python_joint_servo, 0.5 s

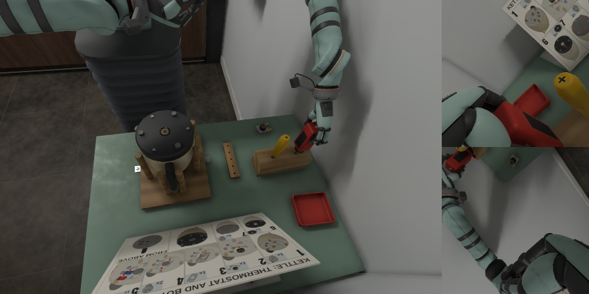R joints 81 29 -82 118 -78 1 -5, 251 201 461, -6 88 47, -37 41 -83, 0, tips 12 33 105, 18 40 105, 4 41 105. L joints 16 78 -32 88 78 -42 29, 461 502 188, 1 0 -100, -100 -2 -1, 36, tips 13 -15 104, 17 -63 105, 3 -63 105. Torso joints 382. Base. Camera 740 130 693, -47 17 -87, 19 98 8
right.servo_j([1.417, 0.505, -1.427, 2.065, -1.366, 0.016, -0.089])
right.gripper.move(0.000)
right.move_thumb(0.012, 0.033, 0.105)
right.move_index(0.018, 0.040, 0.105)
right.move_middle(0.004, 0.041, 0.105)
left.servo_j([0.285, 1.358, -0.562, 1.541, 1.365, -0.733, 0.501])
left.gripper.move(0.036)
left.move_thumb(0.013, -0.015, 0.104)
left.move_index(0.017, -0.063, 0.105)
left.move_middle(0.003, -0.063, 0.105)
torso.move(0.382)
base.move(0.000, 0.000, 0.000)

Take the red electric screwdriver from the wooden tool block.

right.servo_j([1.109, 0.284, -1.341, 1.993, -0.726, -0.875, 0.781])
right.move_thumb(0.012, 0.036, 0.104)
right.move_index(0.018, 0.040, 0.104)
right.move_middle(0.004, 0.040, 0.105)
left.servo_j([0.284, 1.356, -0.562, 1.540, 1.362, -0.732, 0.501])
left.gripper.move(0.021)
left.move_thumb(0.016, -0.047, 0.093)
left.move_index(0.017, -0.041, 0.099)
left.move_middle(0.004, -0.051, 0.102)
